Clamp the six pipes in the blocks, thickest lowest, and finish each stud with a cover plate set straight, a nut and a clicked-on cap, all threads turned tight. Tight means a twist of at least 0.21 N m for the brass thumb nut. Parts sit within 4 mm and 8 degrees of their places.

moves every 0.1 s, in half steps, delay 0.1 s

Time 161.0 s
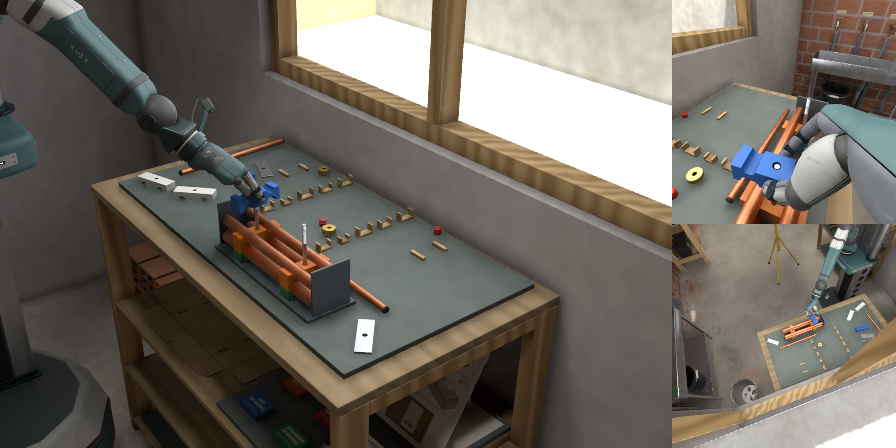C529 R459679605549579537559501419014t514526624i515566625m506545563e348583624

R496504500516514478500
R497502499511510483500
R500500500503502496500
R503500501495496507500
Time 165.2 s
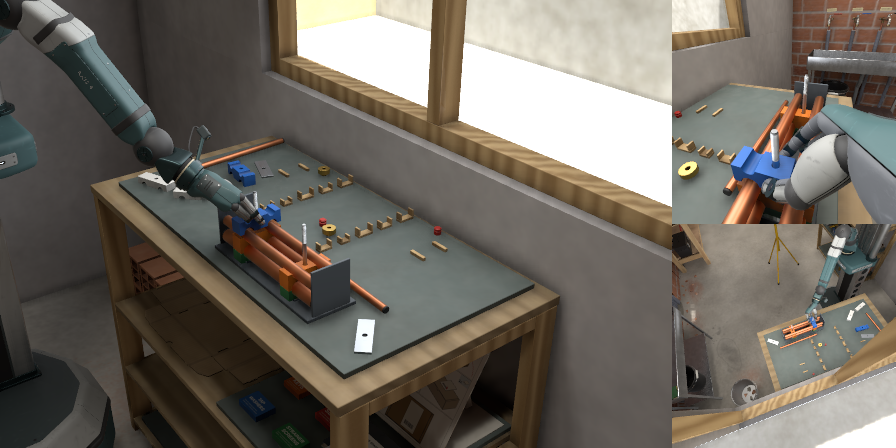C529 R459691605554575537557499418013t515527624i515566626m506545563e353590623

R500510500
R500506500
R500502500
hold
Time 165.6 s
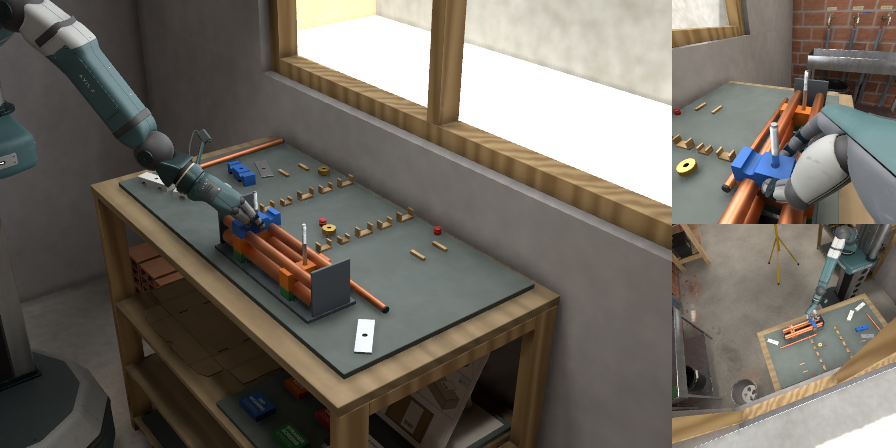C529 R459693605554576537557499418013t515527624i515566625m506545563e354591623

hold
Rt501509498i502490498
Rt499500500i500499500
Rt500498500i500502500
Rt500496500i500504500
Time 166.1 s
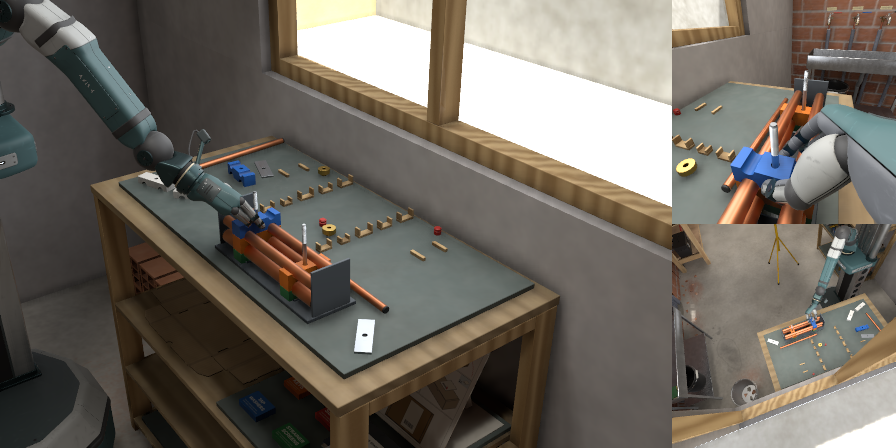C529 R459693605554575537557499418015t514526624i515567626m506545563e354591622

Rt500492500i500509500m500499503
Rt500492500m500500506
Rt500495500i500505499m500500506
Rm500500506
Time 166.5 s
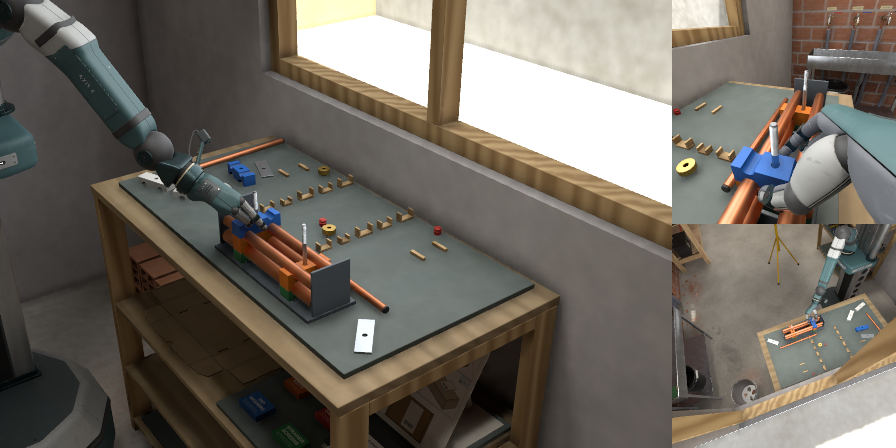C529 R459693605554575537557499418026t514518624i515576626m506544567e354591622

Rt501500500m500500505
Rm500499505
R493488495i500499500m500500503
R479470486500504500500
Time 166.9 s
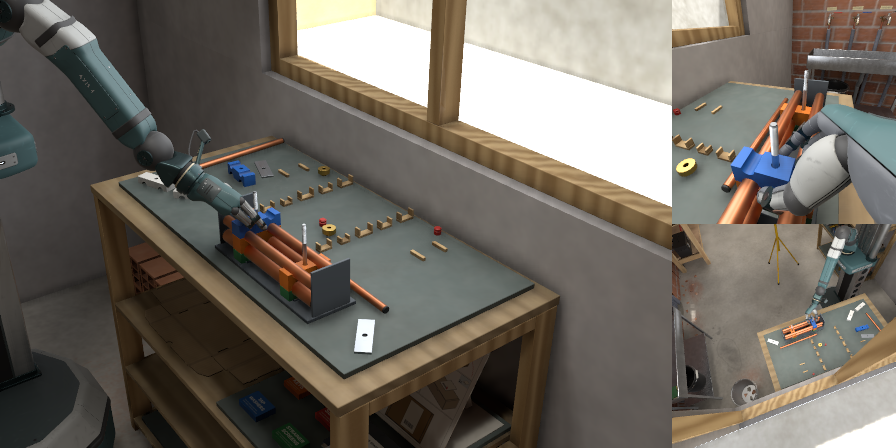C529 R458693605554576537557499418027t515518624i515576625m506543573e354591622

R462454493498502501500
R448446514495494503500
R451456548490486507500
R463478580487476509500
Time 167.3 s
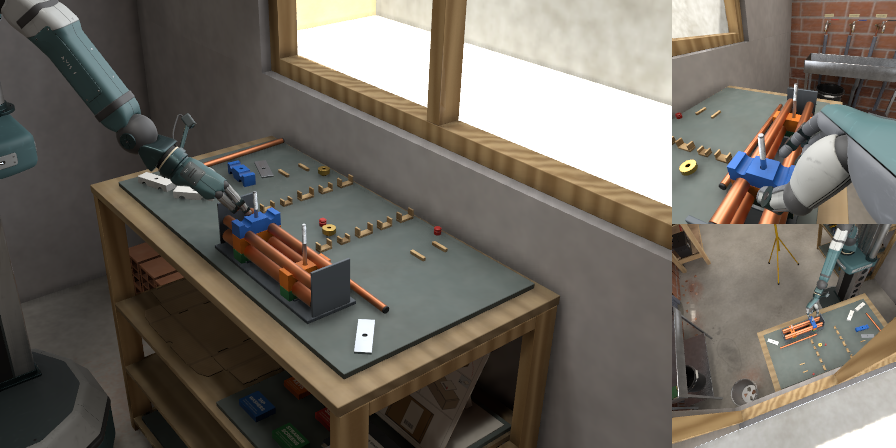C529 R450684606553577535558497419026t515518624i515575625m506544574e347582623

R474498602485470510500
R477504607485468510500
R476502610487468509500
R475500612487468509500
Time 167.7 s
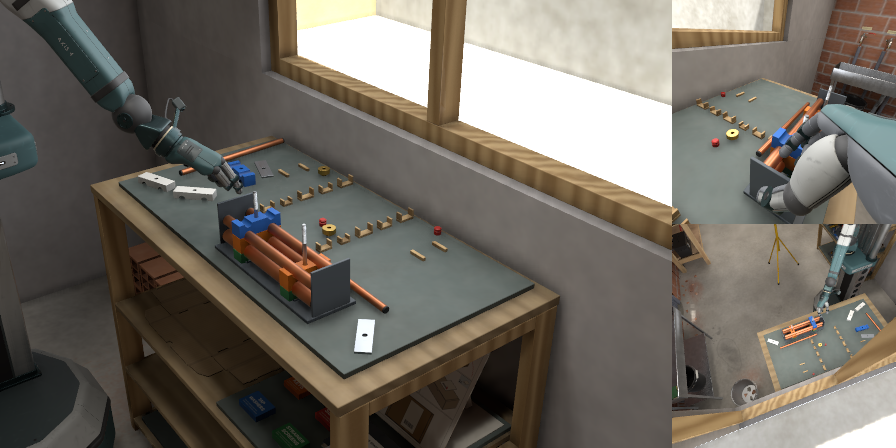C529 R444683626540584536574494433026t515518624i515575625m506544574e342576631

R475502612487466509500
R477502611486466507500
R476504610486466507500
R475502612485464506500
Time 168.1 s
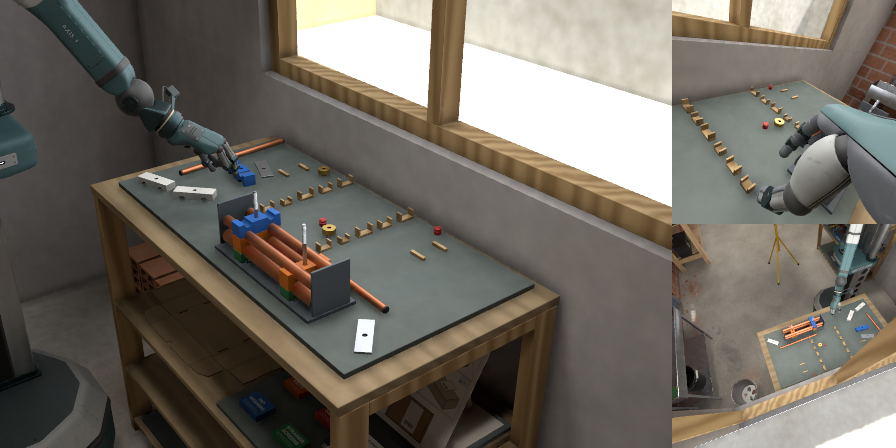C529 R438684648526590535588492454026t515518624i515575625m506544574e340574639

R477502611485464506500
R474502611487464505500
R474502611487466505500
R474502611487464505500
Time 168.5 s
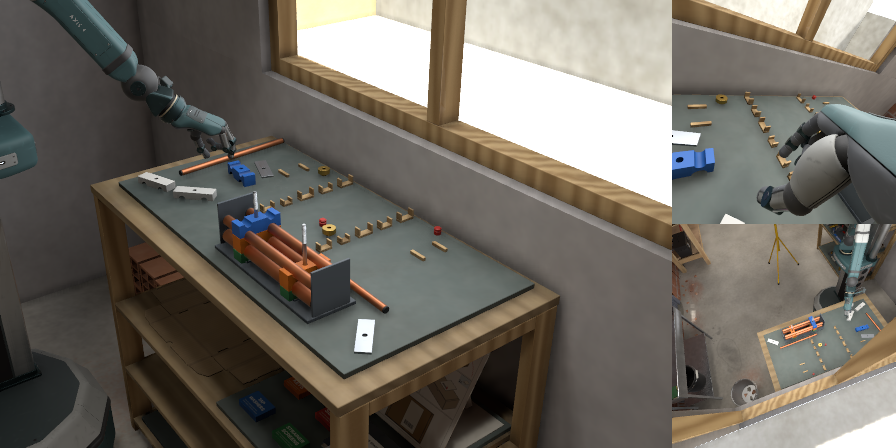C529 R433684670514595530597492479026t515518624i515575625m506544574e338573647

R475502608486464503500
R474504606486464503500
R474504609488464502500
R473502611488464502500
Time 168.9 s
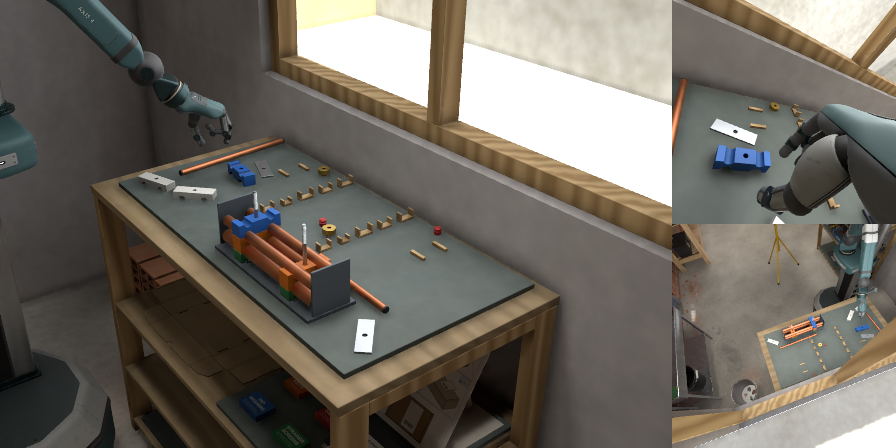C529 R427685692504598521600494506026t515518624i515575625m506544574e338573655

R472502610487464500500
R473502607487464500500
R474502609487466500500
R472504610487466500500
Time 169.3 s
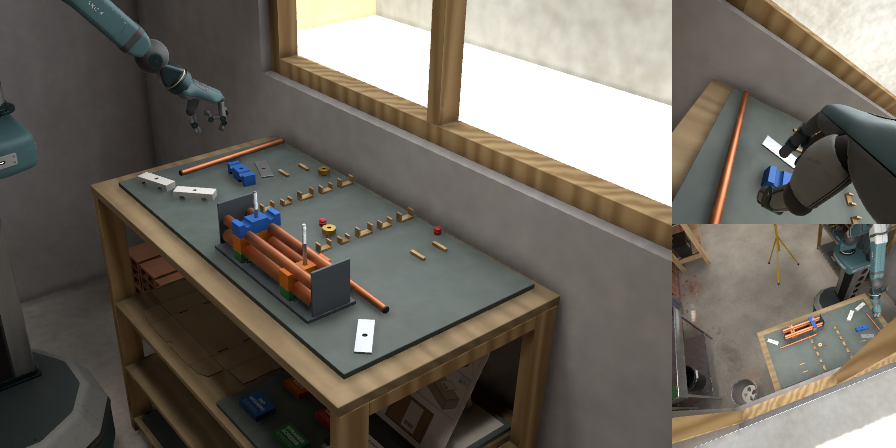C529 R422686714500599511595497532026t515518624i515575625m506544574e337576664

R472504598488468499500
R477502577492476497500
R484500551495484498500
hold
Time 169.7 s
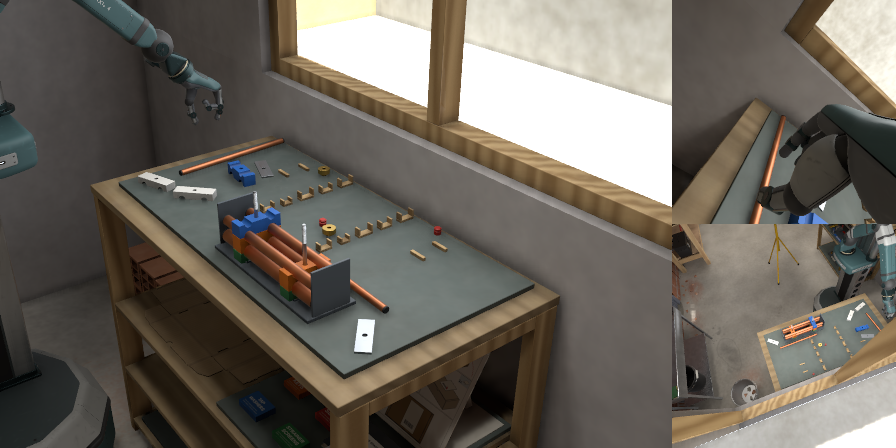C529 R418687732499600503586499551026t515518624i515575625m506544574e337580673

R497500506
hold
hold
hold
B501500500
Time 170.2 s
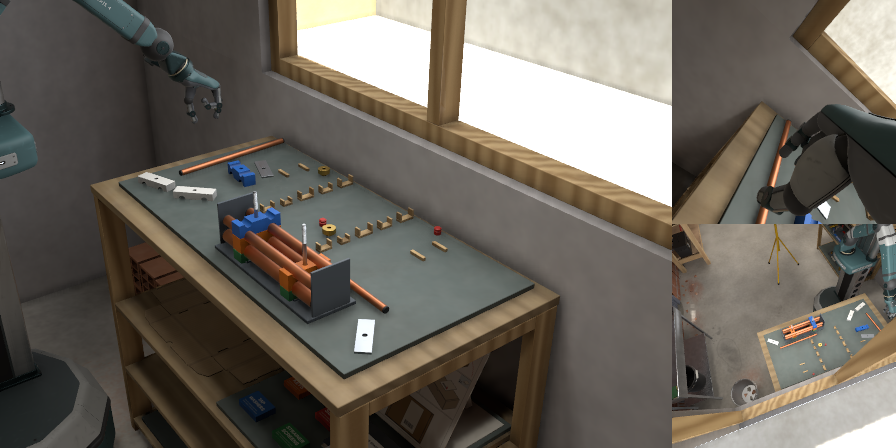C529 R417687734499600503585500553026t515518624i515575625m506544574e337581674

B508500500
B522500501
B538500501
B550500501
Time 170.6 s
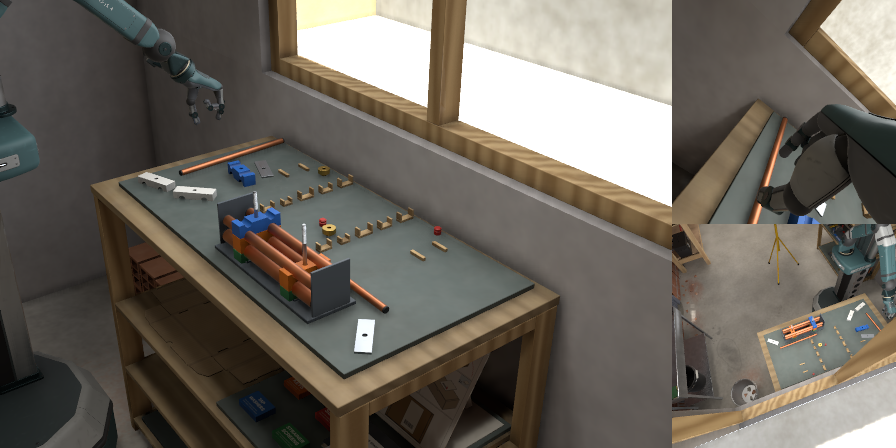C529 R420687729499600503585500553026t515518624i515575625m506544574e339581671

B557500501
B558500502
B554500502
B545500502
